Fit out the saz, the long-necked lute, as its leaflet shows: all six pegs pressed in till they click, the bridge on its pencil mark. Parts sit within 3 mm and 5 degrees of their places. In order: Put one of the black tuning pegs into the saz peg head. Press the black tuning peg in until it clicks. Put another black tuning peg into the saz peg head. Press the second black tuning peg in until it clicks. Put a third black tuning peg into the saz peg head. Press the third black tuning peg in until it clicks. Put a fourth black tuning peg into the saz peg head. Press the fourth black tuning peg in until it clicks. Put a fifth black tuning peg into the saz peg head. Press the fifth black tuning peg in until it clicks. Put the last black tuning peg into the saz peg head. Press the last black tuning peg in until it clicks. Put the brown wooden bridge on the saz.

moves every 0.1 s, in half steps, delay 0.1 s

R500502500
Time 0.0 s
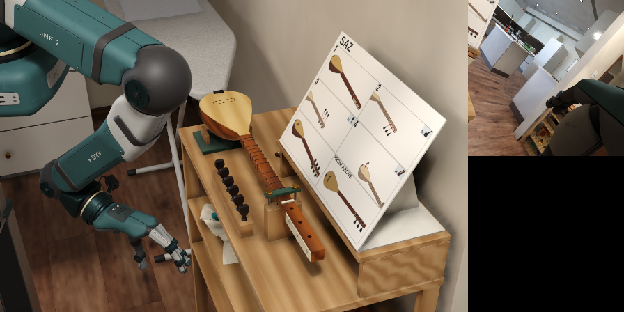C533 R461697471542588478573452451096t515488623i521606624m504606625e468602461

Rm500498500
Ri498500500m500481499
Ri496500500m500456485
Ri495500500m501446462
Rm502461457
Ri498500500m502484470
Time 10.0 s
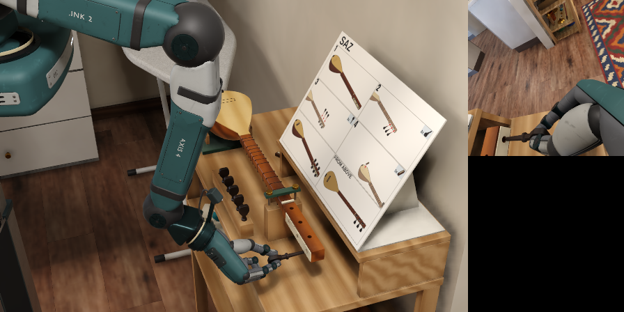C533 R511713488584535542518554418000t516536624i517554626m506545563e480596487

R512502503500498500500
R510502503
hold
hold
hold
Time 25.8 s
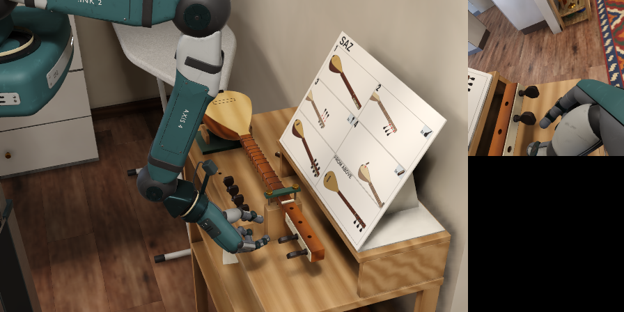C533 R505708506572542555529554421013t515527625i515567626m506544574e483589500

R486490562444436501500
R486488562446436499500
R484490564448434499500
R486490566447434497500
R486490566447434495500
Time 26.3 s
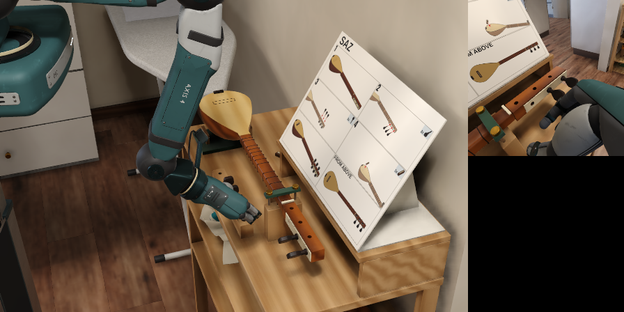C533 R500706521539571558571517432012t515527625i515566625m506544574e483582511

R486490566449434495500
R484492566451434493500
R482492566451432491500
R482492566451432489500
R482492564453432488500
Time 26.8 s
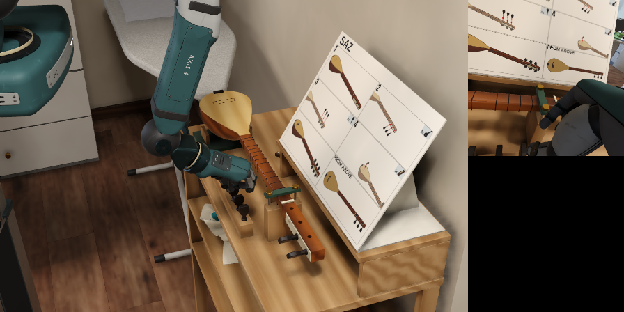C533 R496704534516591538597493476012t515527625i515566625m506544574e481574525

R480494564455432486500
R478496564454432484500
R480500564456432484500
R482506564456432482500
R484524566458432480500
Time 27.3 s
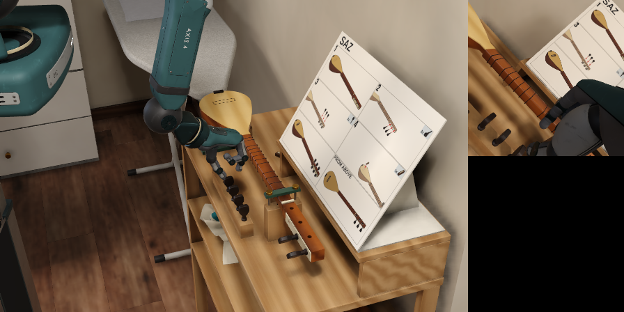C533 R491702550516599503587485547012t515527625i515566625m506544574e475569539

R486540566462436479500
R489548557470448483500
R494548545479460486500
R496548526487476491500
R497546512
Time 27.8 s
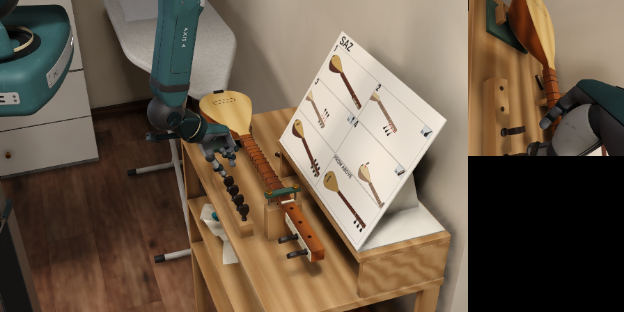C533 R489711564535592485551494586012t515527625i515566625m506544574e469576552

R496544504
R498540502500500500500
R498526500
hold
hold
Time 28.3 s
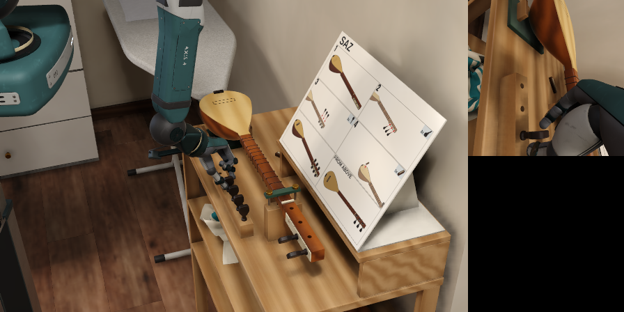C533 R489721565537591484547496588012t515527625i515566625m506544574e468585553

R500502500
Rt501507499i500496500
hold
Rt500506500i500496500
Rt500503500i500496500
Rt499503500i500496500
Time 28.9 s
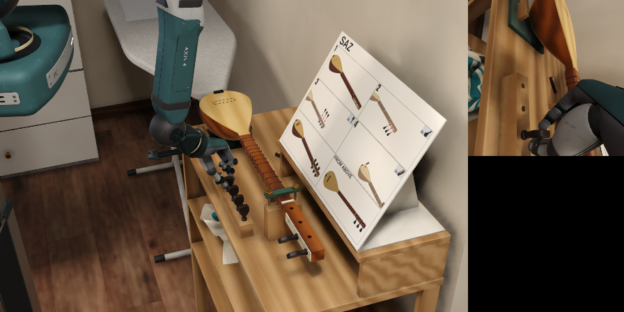C533 R489721565537591484547496588004t515533624i516562625m506544574e468586553

Rt500504500i501495500
Rt500504500i501495500
Rt500502500i500498500
Rt500505498i500495498
Rt501511496i501489496m500500497
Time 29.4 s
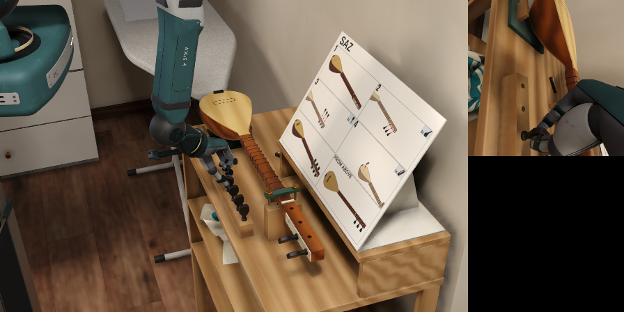C533 R489721565537591484547496588000t515536625i516558626m506544574e468585553

R500498500t502515494i503485494
R500480500m500500497
R500456500t501514495i503485494m500500497
R499438494502504502500m500500497
R499430484509514505500m500500497
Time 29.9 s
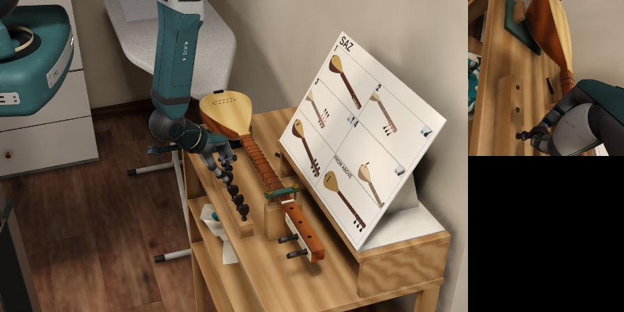C533 R489716565538591485547496588000t516538624i517557625m506544570e468581553

R498432462519534512500
R499440442532552519500m500500497
R506464435540566524500
R512490437544570524500m500500497
R516508438544572524500
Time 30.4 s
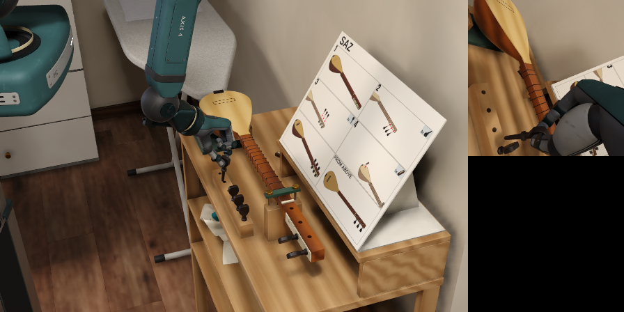C533 R488701556522597494574487566000t515538624i517557625m506544566e471566545

R516514440546572522500
R515514440548572520500m500501498
R512514439548570518500
R512514439548570516500
R512516439549570513500
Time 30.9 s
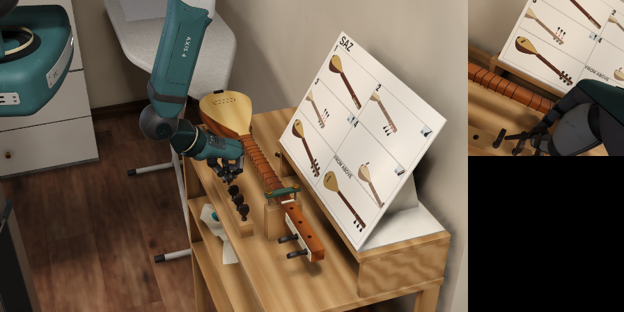C533 R491703543509596527599490503000t515538624i517557625m506545563e478572532

R512516439551570511500
R510518437551570511500
R508518439551570509500
R506518439553570509500
R506518439553570507500
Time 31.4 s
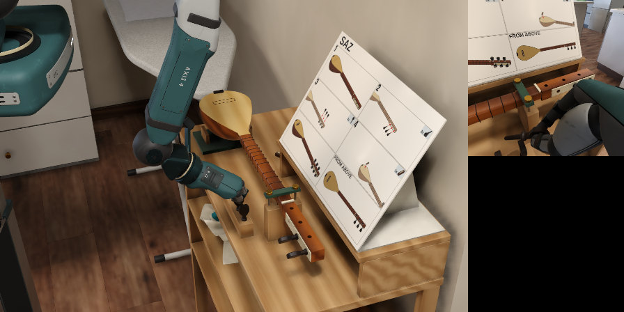C533 R494706529526578557582513444000t515538624i517557625m506545562e482580518

R509518441553568505500
R507520441555568505500t502514495
R507520443555568503500
R509520447552564501500
R514520457548556501500
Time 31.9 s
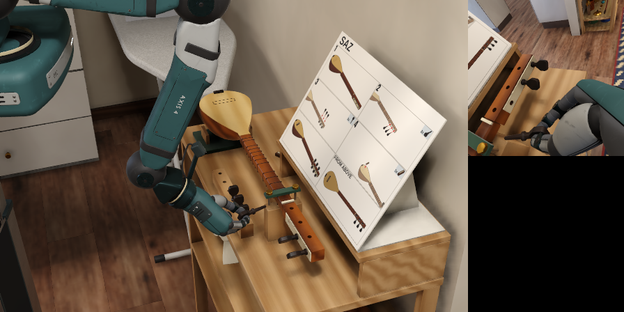C533 R497709517557552563542547422000t516538624i517557625m506545562e483589507

R524522476538542500500
R530524495528526501500
R522518502514512501500
hold
hold
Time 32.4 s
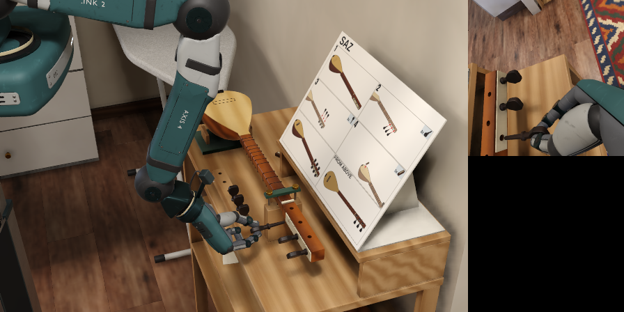C533 R503713510580532551513574434000t516538624i517557625m506545562e482594505

hold
R500502500
R502502502
R506502503
R508502503
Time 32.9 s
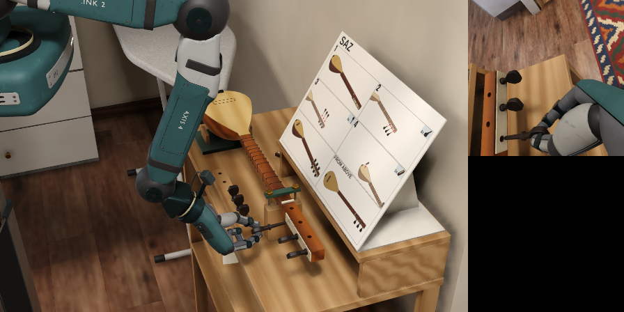C533 R503713510579532551513573433000t516538624i517557625m506545562e482593505

R510502503
R510502501
R510502501500500500500
hold
hold
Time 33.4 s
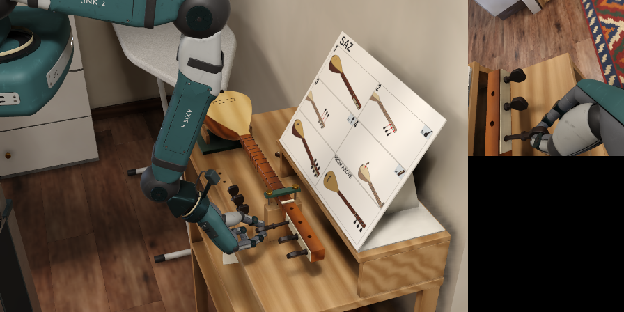C533 R506713511579532552513574434000t516538624i517557625m506545562e482593505

hold
R504500504t504521491i503478490m500500501
R509498505500498500500t504527488i504473487
R513500507i505473486
R515500507
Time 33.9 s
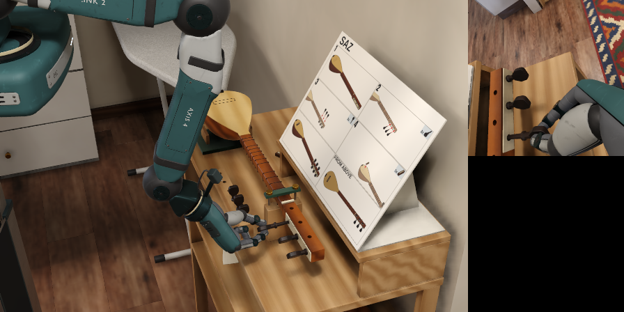C533 R507713511579532552513574434000t516539624i516556625m506545563e483592506

R514502505
R516502504t503520492i504479491
R514502505500500500500t501507498i501493498
Rt500499500i500501500
Rt500497500i500503500
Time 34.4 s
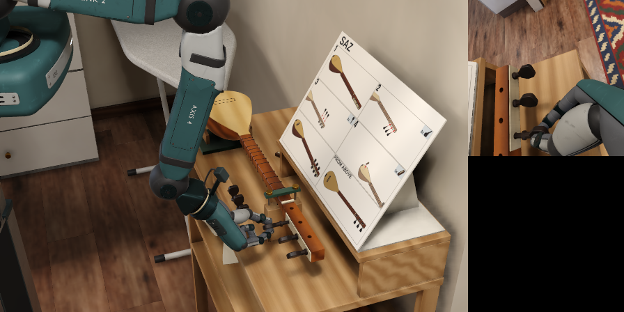C533 R510713513579532553514574434000t516538624i516557625m507545563e483591507

R504502500t501497500
hold
Rt500499500
Rt499498500m500500503
R496502498t499496500i499503500m500499506
R481502494m500499504
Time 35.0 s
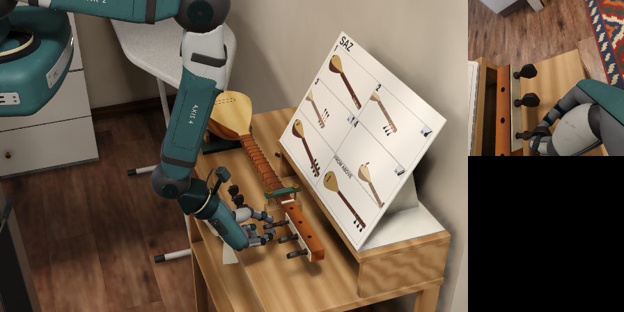C533 R510713513579532553514574434002t516535624i516560625m507545564e483591507

R465502489500502500500t499497500m500498505
R461496492i500501500m500499504
R470490499m500499504
R483488508500498500500
R493490511m500501502
